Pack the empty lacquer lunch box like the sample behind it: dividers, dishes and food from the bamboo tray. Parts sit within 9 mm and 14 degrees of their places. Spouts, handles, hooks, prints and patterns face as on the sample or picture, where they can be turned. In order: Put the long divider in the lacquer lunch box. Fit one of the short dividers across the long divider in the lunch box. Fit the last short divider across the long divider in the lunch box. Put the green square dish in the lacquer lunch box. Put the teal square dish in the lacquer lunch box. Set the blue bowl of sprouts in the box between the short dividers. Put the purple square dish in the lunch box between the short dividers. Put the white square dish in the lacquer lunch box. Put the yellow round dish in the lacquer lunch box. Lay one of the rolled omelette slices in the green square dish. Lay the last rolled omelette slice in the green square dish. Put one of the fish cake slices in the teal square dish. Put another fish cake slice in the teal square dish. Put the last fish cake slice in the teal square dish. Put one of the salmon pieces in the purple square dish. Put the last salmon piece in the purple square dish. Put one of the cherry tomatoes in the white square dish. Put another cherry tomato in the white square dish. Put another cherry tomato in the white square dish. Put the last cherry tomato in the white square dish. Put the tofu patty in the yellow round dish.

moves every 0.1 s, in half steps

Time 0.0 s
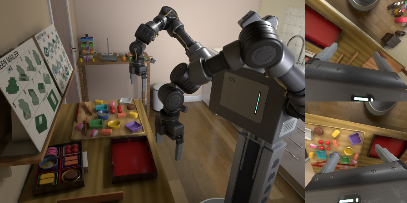C526 R482623545500600500555500416110e520538593 L516637425500600500555500416110e573535411

hold
B500500502
B500500507
B500500515
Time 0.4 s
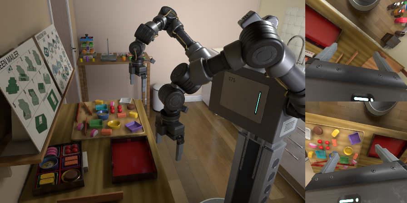C526 R482623544500600500556500417110e519538592 L517637424500600500556500417110e574535410

B500500524
R500500496 L502500496 B500500533
B500500540
B500500547
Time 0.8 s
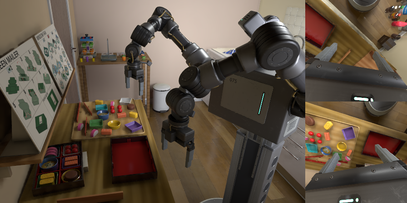C526 R478624532500600500562500422110e511538583 L523637416500600500562500422110e581535406

R502498498 B500500553
B500500560
L502500498 B500500565
B500500570
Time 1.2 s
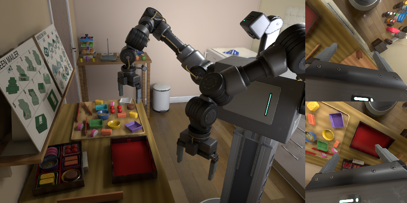C526 R473623504500600500576500435110e498538563 L539637398500600500576500435110e596535400

R500500498 B500500576
B500500579
R502498498 B500500582
B500500585
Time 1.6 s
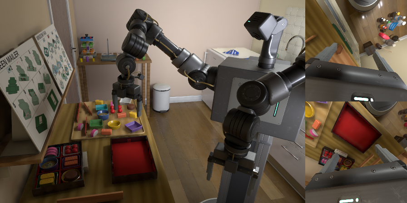C526 R475623469500600500589500454110e486538533 L563637381500600500589500454110e618535396

B500500587
B500500589
L502500500 B500500590
B500500590
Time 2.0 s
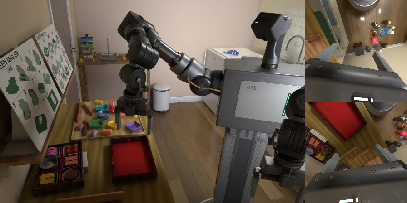C526 R484623437500600500597500474110e481538497 L590637370500600500597500474110e642535398

B500500588
B500500585
B500500585
B500500581
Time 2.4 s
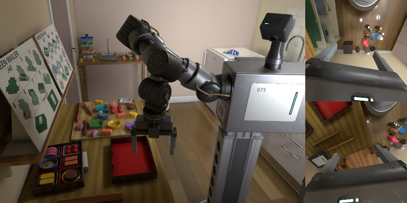C526 R505623401500600500600500501110e484538462 L625637366500600500600500501110e665535405

B500500577
B500500572
B500500567
B500500561
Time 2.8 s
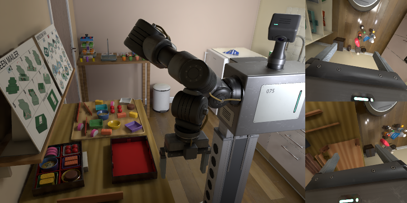C526 R527623379500600500598500521110e494538433 L651637368500600500598500521110e683535416

B500500554
R498500502 B500500549
B500500541
R498500502 L498500500 B500500534
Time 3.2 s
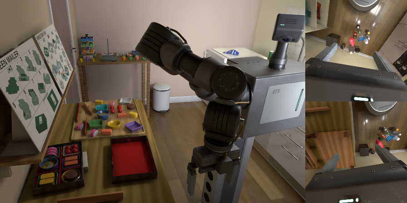C526 R541623368500600500594500533110e504538416 L666637372500600500594500533110e694535425

B500500526
B500500519
L498498500 B500500510
R496500502 L496498500 B499500503
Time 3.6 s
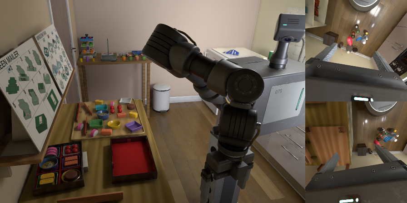C526 R549623363500600500592500539110e508538409 L673637375500600500592500539110e697535429

B494500500
B487500500
B479500500
R500496506 B472500500
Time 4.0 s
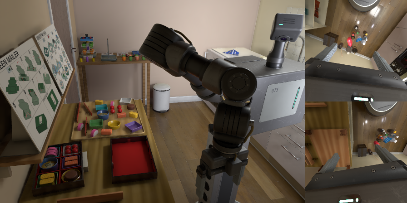C526 R546624368500600500592500539110e506538413 L670637380500600500592500539110e695535433

L500498506 B464500500
B457500500
B452500500
R498500502 B445500500
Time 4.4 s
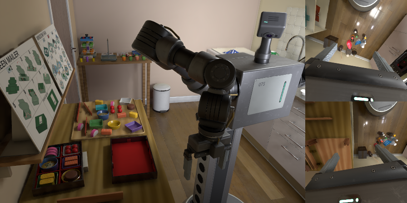C526 R540623383500600500592500539110e500538428 L664637394500600500592500539110e689535448

B440500500
B435500501
B432500501
B429500501
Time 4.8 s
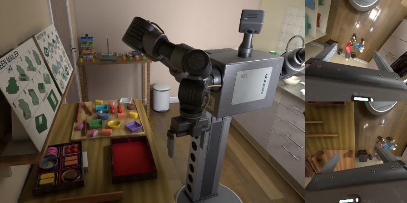C526 R529623410500600500592500539110e490538452 L653637422500600500592500539110e679535472

B425500500
B424500500
B423500500
B423500501
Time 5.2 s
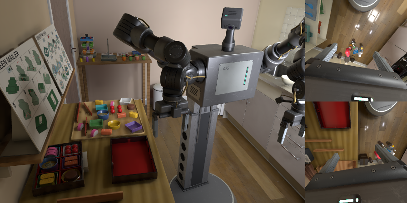C526 R517623439500600500592500539110e478538480 L641637451500600500592500539110e667535501

B423500501
B425500501
B426500500
B430500500
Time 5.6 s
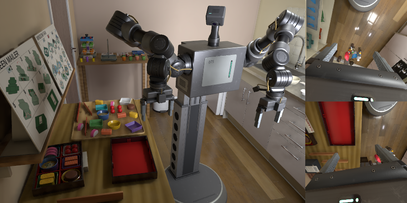C526 R505623467500600500592500539110e466538509 L629637479500600500592500539110e655535529

B435500500
B438500500
B443500500
B449500501
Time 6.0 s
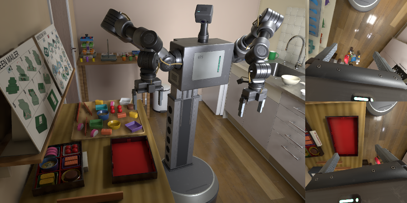C526 R495623490500600500592500539110e456538532 L620637502500600500592500539110e645535553

B455500501
B461500500
B468500500
B476500500
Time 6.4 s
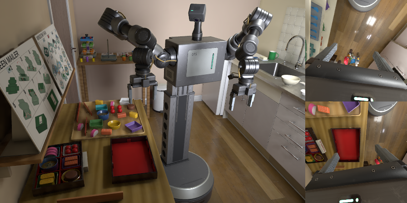C526 R490623504500600500592500539110e450538547 L614636516500600500592500539110e639535568

B483500500
B490500500
B497500499
B500500495
